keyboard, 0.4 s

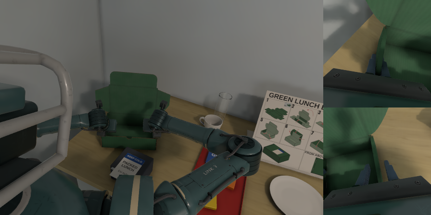R 38 652 715, 1 79 61, 100 -2 1, 40. L -186 693 742, -2 80 60, 100 1 1, 9. Base. Camera 719, 6 59 80, 100 -9 0

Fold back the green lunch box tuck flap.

R> a7 r75 s7 k4 e13 j13 L> a1 x9
